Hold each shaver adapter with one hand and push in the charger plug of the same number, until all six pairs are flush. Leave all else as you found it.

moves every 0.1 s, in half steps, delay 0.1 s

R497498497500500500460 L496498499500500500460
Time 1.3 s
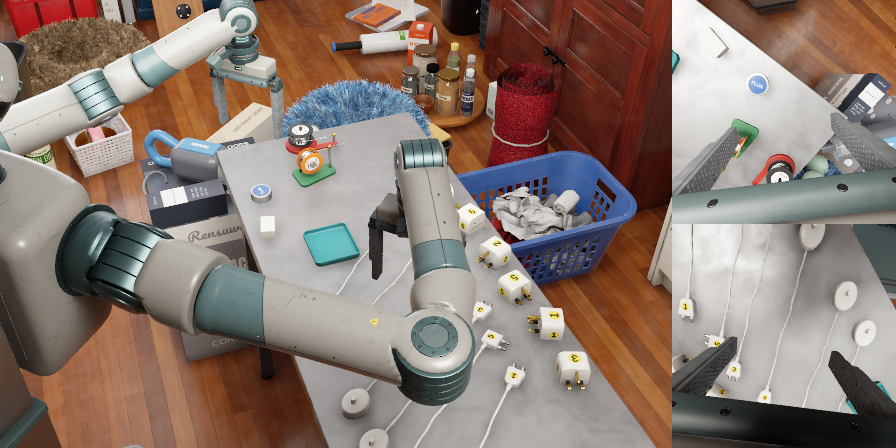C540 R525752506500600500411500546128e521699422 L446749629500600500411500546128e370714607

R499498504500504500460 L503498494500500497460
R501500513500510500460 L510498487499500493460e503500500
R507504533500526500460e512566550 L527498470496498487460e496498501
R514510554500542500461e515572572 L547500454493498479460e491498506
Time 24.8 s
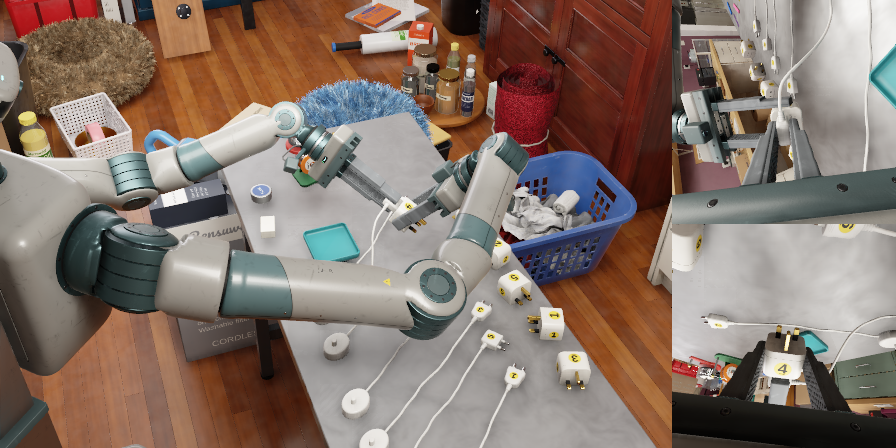C540 R524760564439573529453496412049e524722470 L521754566577548458456588520016e388744577

R494498500
hold
hold
L496496499
R494498500501500501500 L496496499499500499519
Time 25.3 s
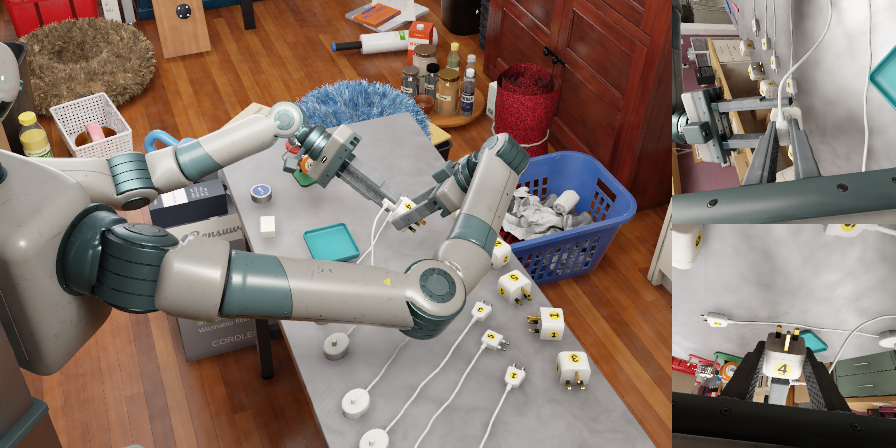C540 R524760564438572529454496411049e524722470 L521754566577549459455587520016e388744577

hold
hold
R499496499
L486492506
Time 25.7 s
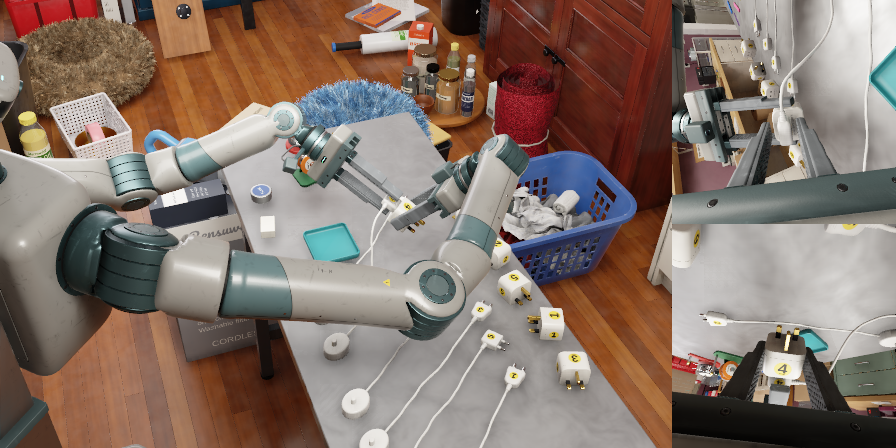C540 R523761564437572530454496411049e524723470 L520754566577548458456588519035e388744577

L467480515
R503500497 L442464529
R511506492 L422450541
R528514492494500489500 L414446543
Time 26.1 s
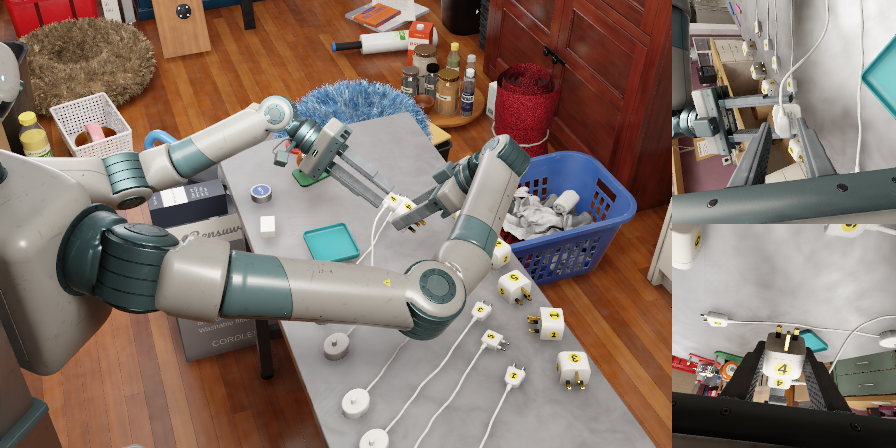C540 R524761564437572530454497411049e524723470 L515750569577548459456588519035e384745580

R547518499487498470500 L421450539500502500500
R559520512479498453500 L438460531
R562520523473498439500 L456472521
R555530527475498440500 L474482511
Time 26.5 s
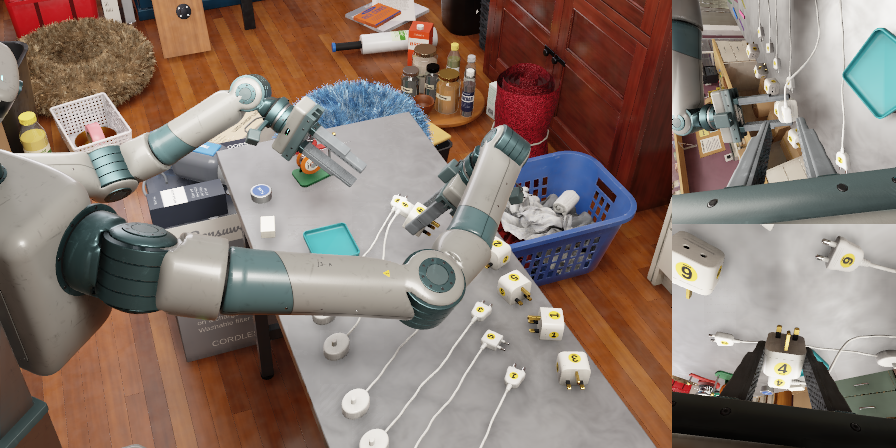C540 R532764565450584523454498411049e524720474 L502742576577548459456588519035e375747588

R544548524479498450500 L487490504
R528562517486498466500
R514566509
R503554503
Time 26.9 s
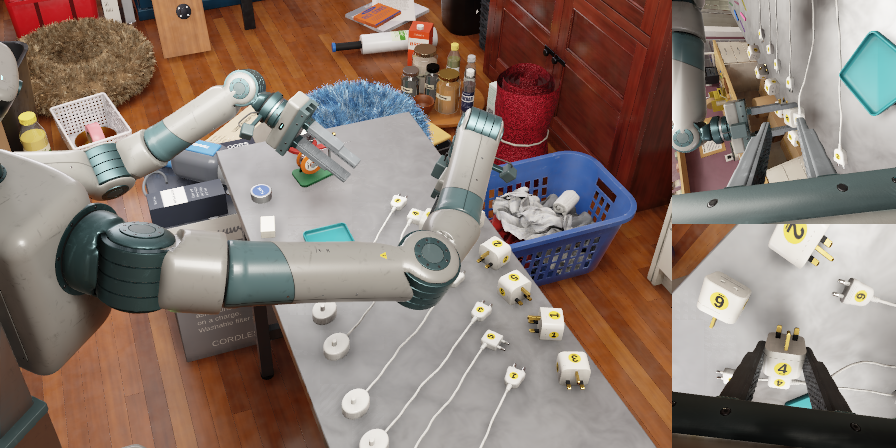C540 R540773569475596512455499411049e524718482 L500741577577548458456588519035e373747590

R499536499
R497520500
hold
hold
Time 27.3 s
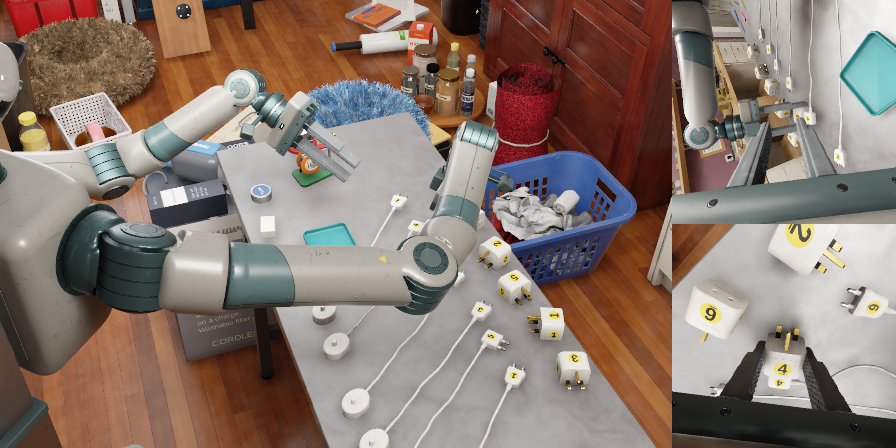C540 R540780569476596512455500411049e523721482 L500741577577548458456588519035e373747590

hold
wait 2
R496498499500500500516 L496498499501500499530
hold
hold
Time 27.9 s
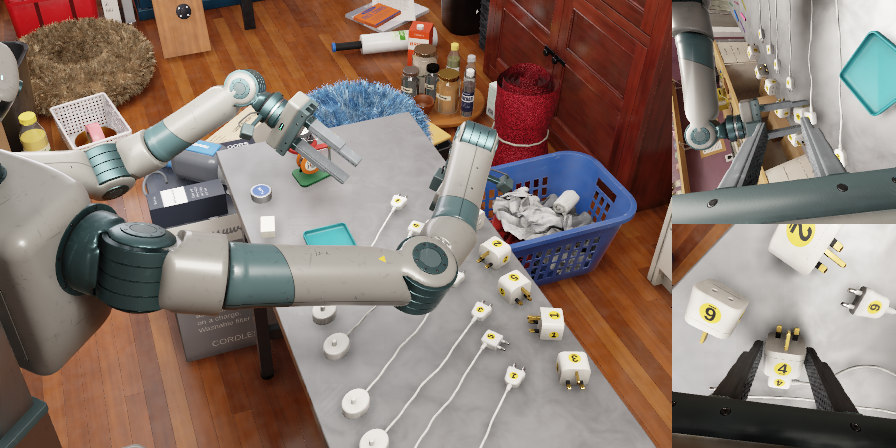C540 R540780569476596512455500411065e523722483 L500741577577548458456588520062e373747590

L497496500500500500500
R499490499 L497496497499502501500
R499478499 L496496490499506501500
R500450500500502500500 L490498476497514503500
R503420503499504499500e506462514 L485498462496522507500
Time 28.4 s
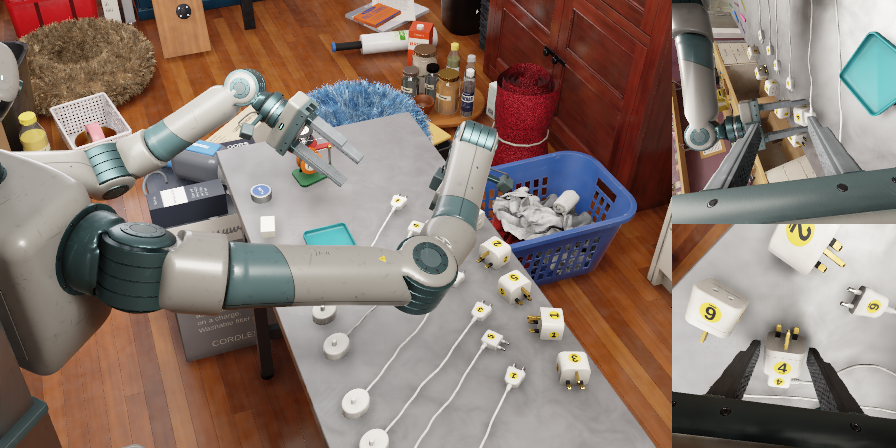C540 R540779569476596512455500411065e523721482 L500741576576548457456588520065e374746590

R521394513494512494503 L479498448493530510500
R548384529486526486500 L475498438490538510500
R572412544482540479500 L473498433487542507500
R586464556477550474500 L475496435486542506500
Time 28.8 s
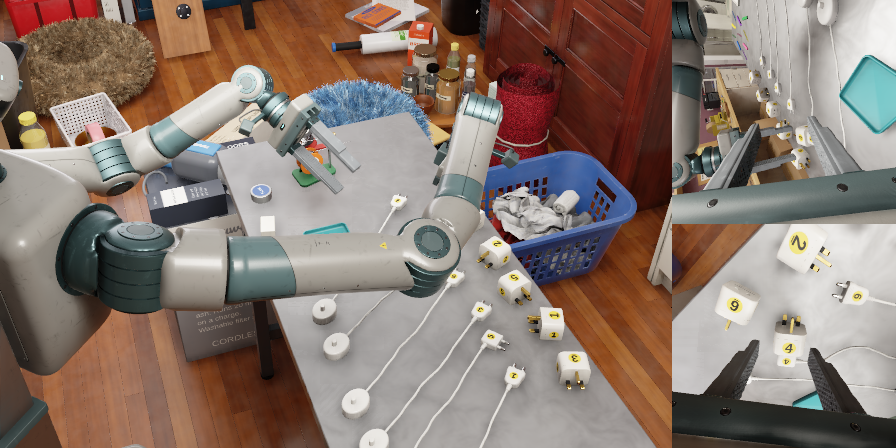C540 R544764571480597510449499414068e524713487 L497741568566550444455586524065e377743589

R582516551480548474500 L476496442486536506500
R566546541485540476500 L480496449487530504500
R544550524490526482500 L482496462490522501500
R523542511 L486494472493516499500
